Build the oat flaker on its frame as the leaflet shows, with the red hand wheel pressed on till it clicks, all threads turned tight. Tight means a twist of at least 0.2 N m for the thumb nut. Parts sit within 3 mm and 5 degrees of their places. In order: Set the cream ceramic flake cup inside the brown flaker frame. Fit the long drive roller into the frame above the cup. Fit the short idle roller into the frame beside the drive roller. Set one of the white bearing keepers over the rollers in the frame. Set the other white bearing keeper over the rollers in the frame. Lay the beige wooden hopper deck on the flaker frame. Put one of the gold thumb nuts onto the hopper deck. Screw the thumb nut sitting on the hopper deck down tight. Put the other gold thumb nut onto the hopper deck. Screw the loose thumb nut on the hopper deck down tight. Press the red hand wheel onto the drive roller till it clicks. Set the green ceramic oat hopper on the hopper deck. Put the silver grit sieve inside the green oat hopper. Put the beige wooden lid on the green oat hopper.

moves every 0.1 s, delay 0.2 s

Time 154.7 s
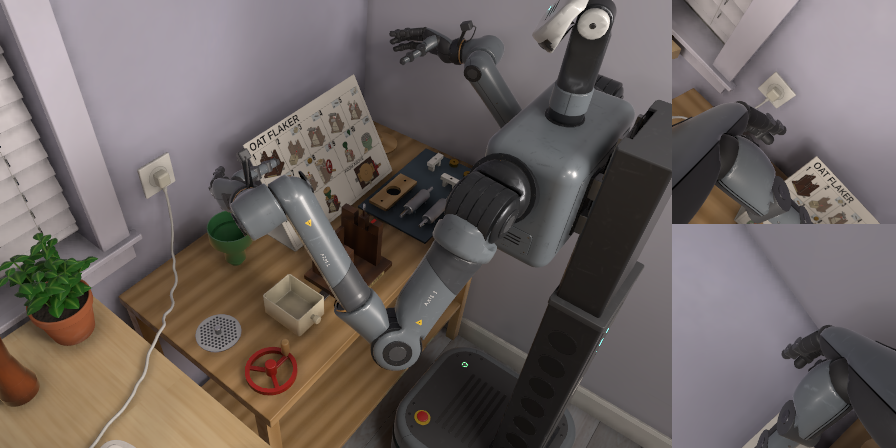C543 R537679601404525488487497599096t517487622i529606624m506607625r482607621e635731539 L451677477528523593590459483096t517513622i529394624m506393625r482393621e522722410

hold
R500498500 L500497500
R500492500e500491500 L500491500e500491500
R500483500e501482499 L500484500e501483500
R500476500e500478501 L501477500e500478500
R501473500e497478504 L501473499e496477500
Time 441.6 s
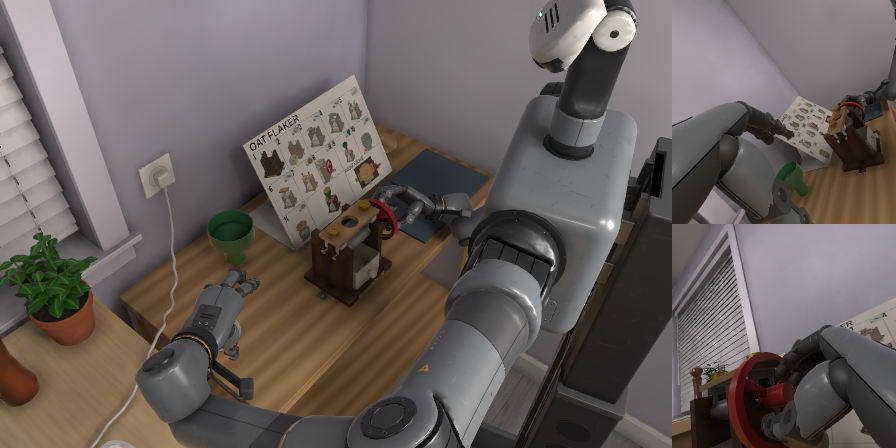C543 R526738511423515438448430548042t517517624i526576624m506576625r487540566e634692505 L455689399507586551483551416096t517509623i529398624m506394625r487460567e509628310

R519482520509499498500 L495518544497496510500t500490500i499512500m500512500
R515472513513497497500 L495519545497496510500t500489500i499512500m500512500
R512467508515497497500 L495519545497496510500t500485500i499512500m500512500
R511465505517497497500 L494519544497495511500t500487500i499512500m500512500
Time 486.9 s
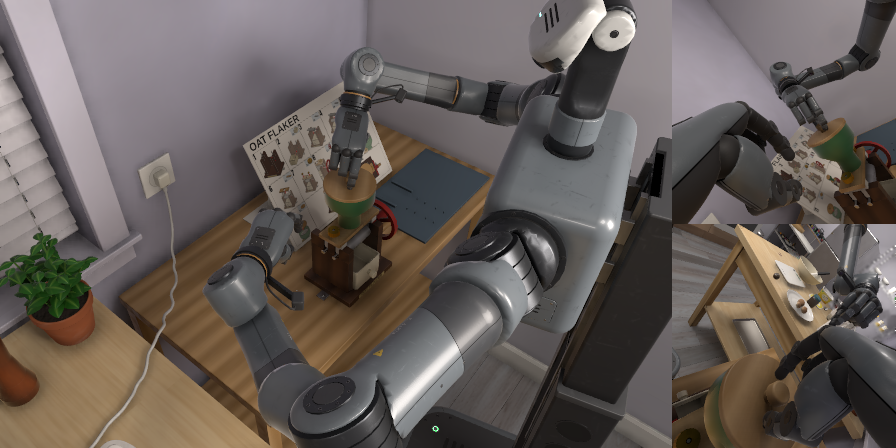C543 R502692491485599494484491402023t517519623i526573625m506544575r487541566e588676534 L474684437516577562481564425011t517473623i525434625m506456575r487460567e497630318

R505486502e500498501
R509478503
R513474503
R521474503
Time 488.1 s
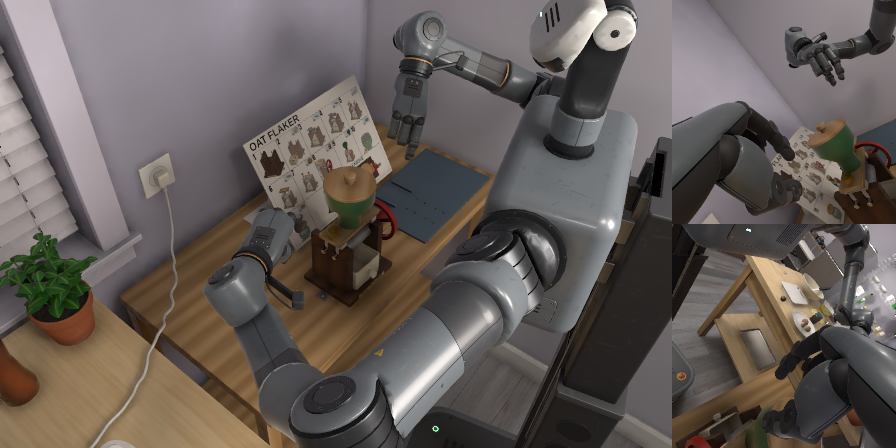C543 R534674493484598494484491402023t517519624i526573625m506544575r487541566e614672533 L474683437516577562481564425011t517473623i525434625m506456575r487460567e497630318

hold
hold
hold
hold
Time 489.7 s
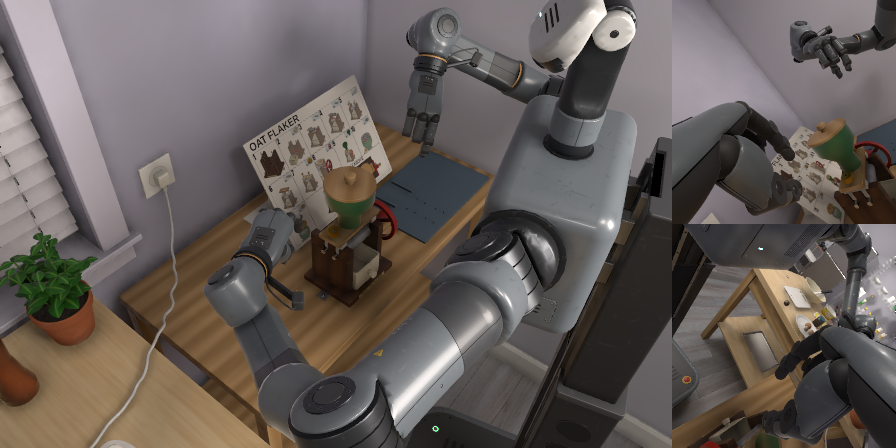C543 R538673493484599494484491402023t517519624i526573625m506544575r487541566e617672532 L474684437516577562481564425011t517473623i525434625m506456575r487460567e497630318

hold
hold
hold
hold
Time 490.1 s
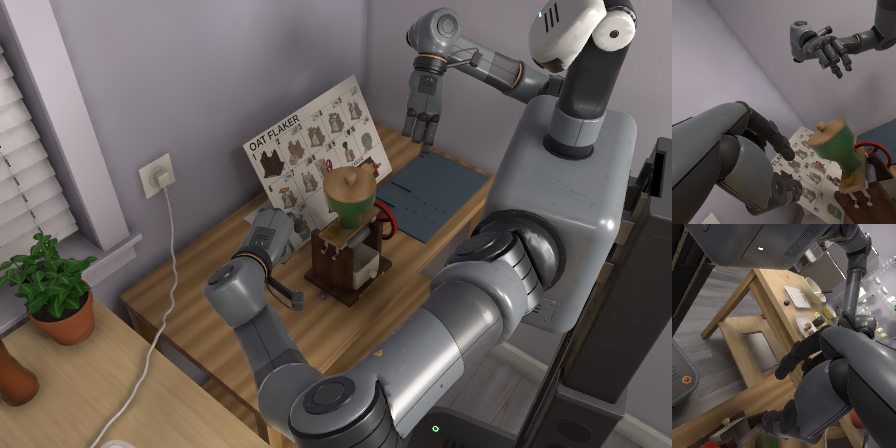C543 R538673493484599494484491402023t517519624i526573625m506544575r487541566e617672532 L474684437516577562481564425011t517473623i525434625m506456575r487460567e497630318

done
